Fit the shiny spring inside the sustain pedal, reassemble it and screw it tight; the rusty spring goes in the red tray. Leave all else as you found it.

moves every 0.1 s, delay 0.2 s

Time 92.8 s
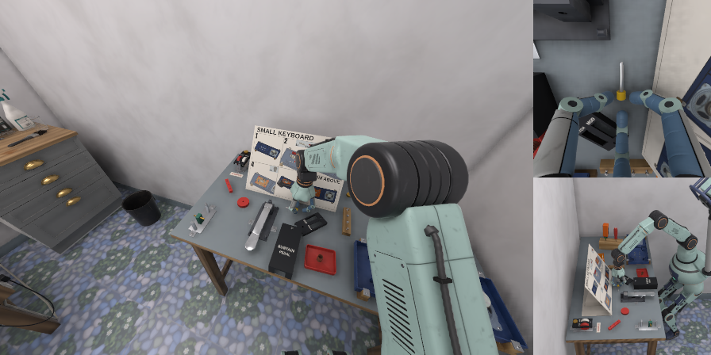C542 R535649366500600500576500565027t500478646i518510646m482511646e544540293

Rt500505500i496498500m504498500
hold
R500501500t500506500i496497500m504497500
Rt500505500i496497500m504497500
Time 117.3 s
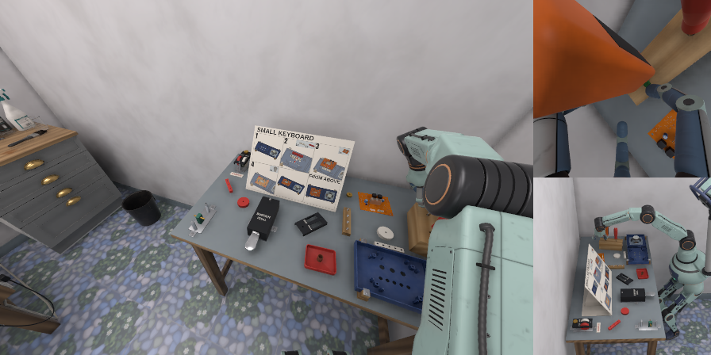C542 R652622359556581484422558523074t500455647i539523646m461523646e580548294

hold
hold
hold
R497486510503502507500t500492500i507504501m494504500
R494474517506505514500i508504501
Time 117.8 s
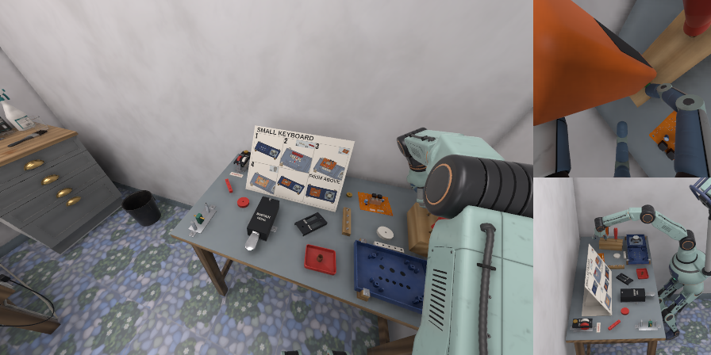C542 R652622359557581484422559523074t500455647i539523646m461523646e580548294

R496474508507506518500t500494500i506503500
R499480493507506520500i502501499
R504486476508507521500
R506491466508508521500m499500500
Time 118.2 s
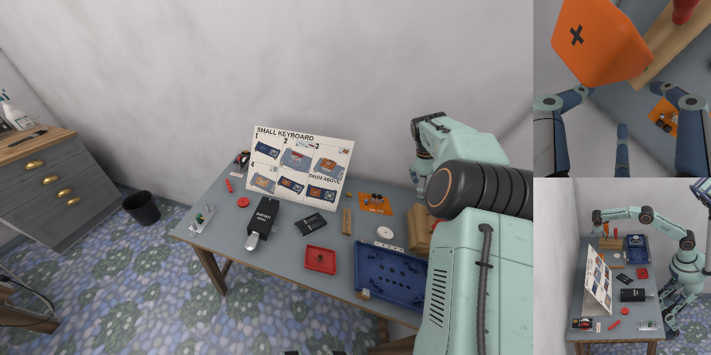C542 R650614363541590487415543532088t500448647i546526647m456526646e584551294

R506496467508507519500
R504503477506505514500
R502510487503503509500
R500516496501501504500t500506500i494497500m505497500
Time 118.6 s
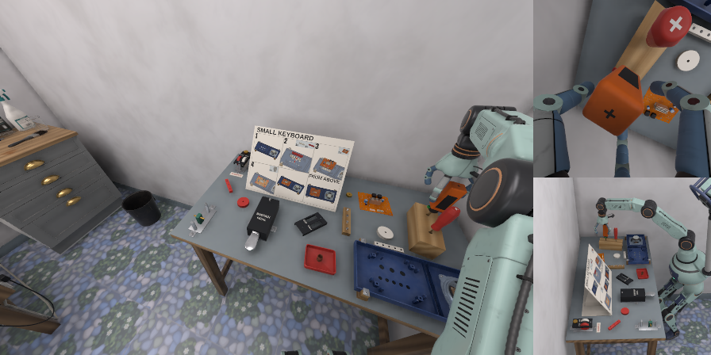C542 R651610352511599496411511544089t500448647i546526646m455526646e591544285

R499518500500500502500t500512500i489494500m511494500
R498517500500500502500t500512500i489494500
R499510500t500512500i490494500m510494500
Rt500512500i490494500m510494500
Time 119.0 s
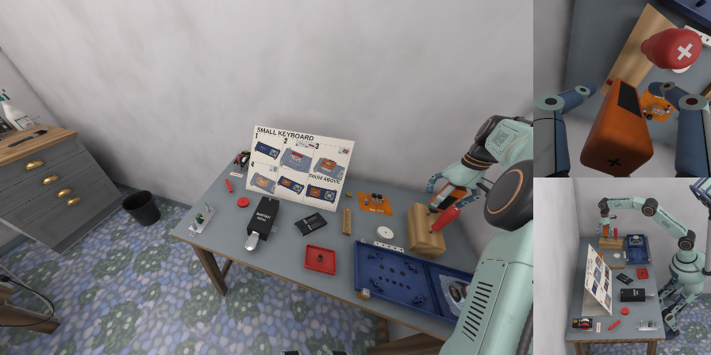C542 R651616348502600499412502547079t500453647i541524646m459524646e593544283

Rt500507500i490494500m510494500
R500500500t500507498i492495498m508495498
Rt500513495i484490494m516491494
Rt500522491i475485487m524486487
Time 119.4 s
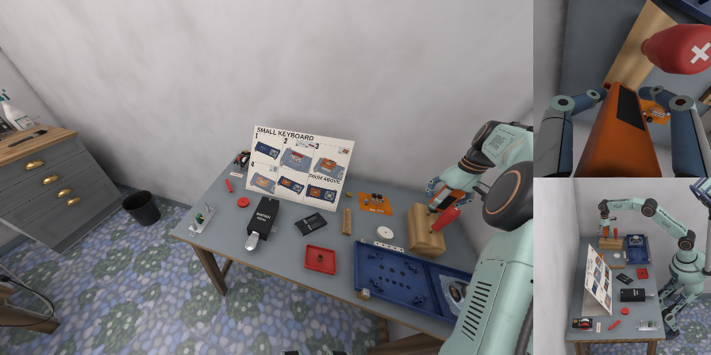C542 R650618348501600499412501547051t500467647i529517647m471517647e594544284

Rt500523490i473484485m525486486
hold
Rt500521491
hold
hold
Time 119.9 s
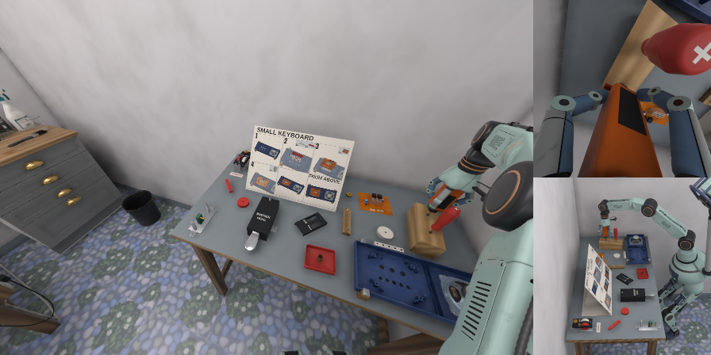C542 R650619348501600499412501547044t500470645i527516645m475514645e594544284

R499498500
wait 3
R499481500
R499463500
R499455500
R498458500
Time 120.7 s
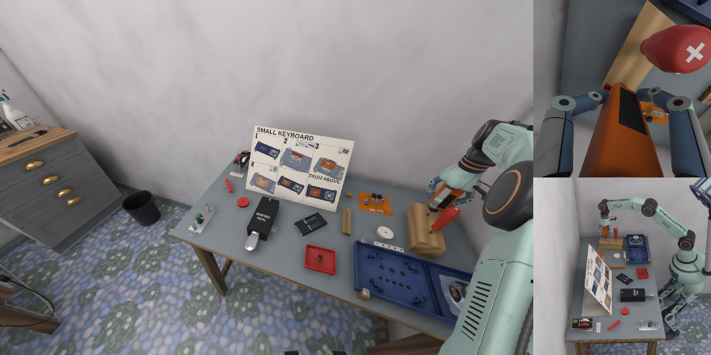C542 R650616348501600499412501547043t500470645i527516645m475514645e593543283

R491470501
R480482502
R467492505
R458497506
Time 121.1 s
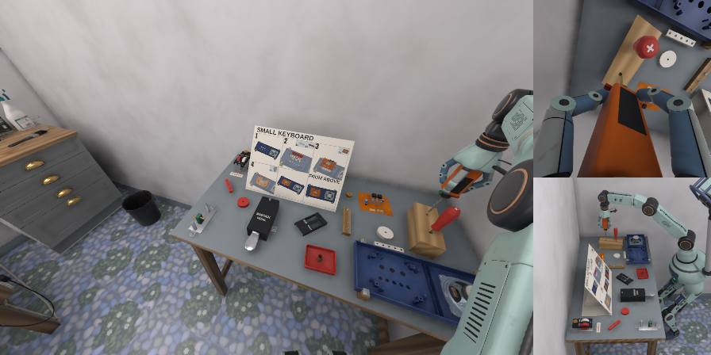C542 R648599349501600499412501547043t500470645i527516645m475514645e592542282

R455500507
R455500507
R455500507
R455500506
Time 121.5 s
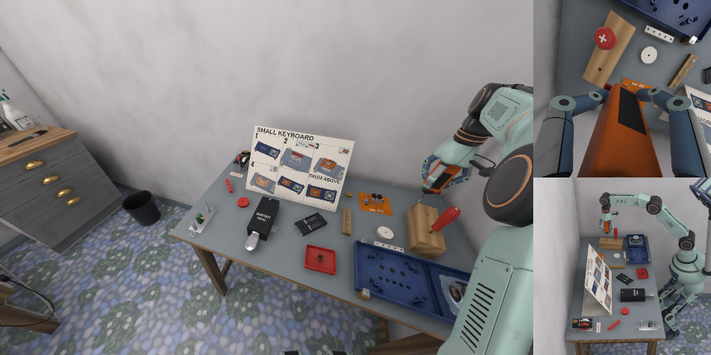C542 R632597351501600499412502547043t500470645i527516645m475514645e582534280

R454500506
R453500507
R454500507
R454500507500500501500
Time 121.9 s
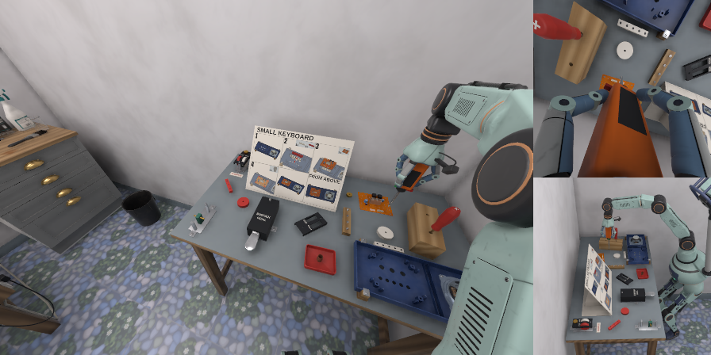C542 R611598354501600499412502547043t500470645i527516645m475514645e572528277

R454500507
R454500507i474483485m525488487
R454500506
R455500506
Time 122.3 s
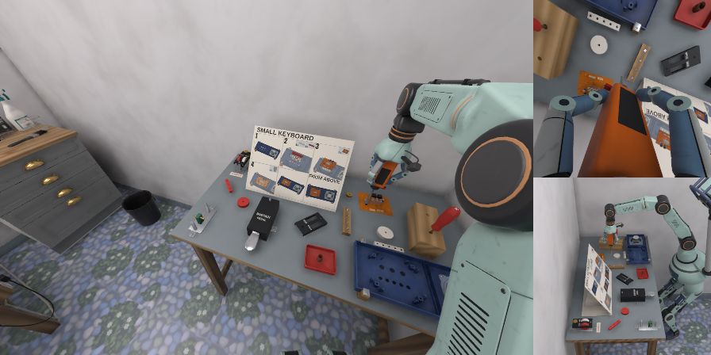C542 R591598358501600499412502547043t500470645i527516645m475514645e564526276

R455500506
R455500507
R455501507
R454501507500500501500
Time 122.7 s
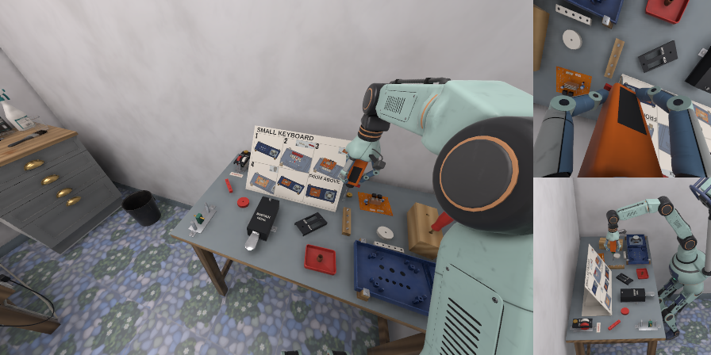C542 R570599361501600499412502547043t500470645i527515645m476514645e557525276

R454500507i473485485
R455500506
R454501506
R454500507
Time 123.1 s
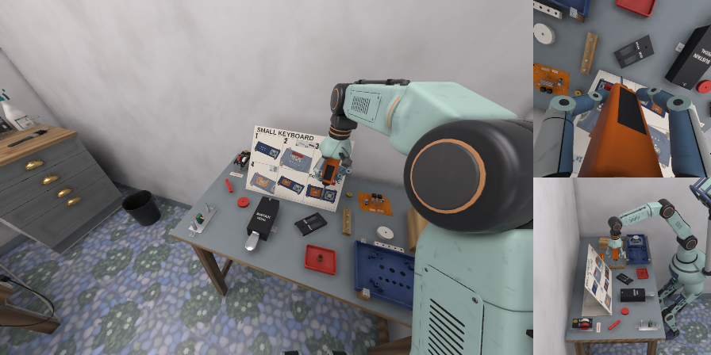C542 R551599364501600499412501547043t500470645i527515645m476515645e551526278

R454500507
R453500507500500501500
R455500507
R456501506
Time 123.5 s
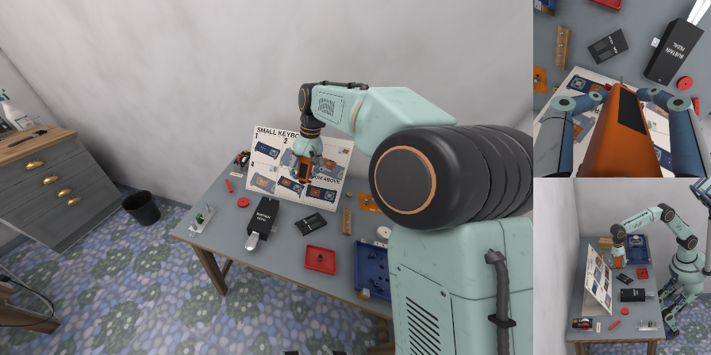C542 R530600367501600499412502547043t500471645i527515645m476514645e544530282

R455501506
R457500506
R474500504
hold
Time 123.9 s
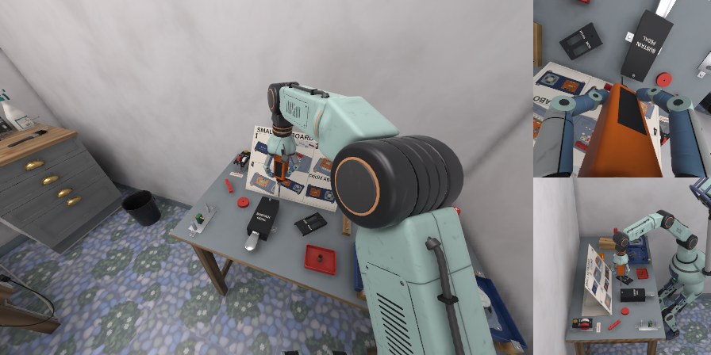C542 R510600370501600499412501547043t500471645i527515645m476514645e535536288

R501499500
hold
R500499500
hold
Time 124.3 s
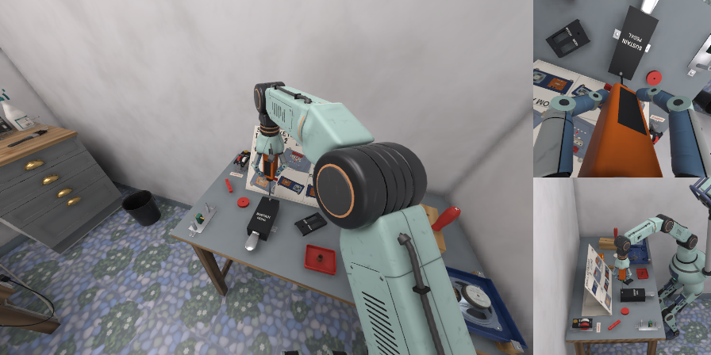C542 R503601371501600499412501547043t500471645i527515645m475514645e531540290

hold
hold
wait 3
R500500499
hold
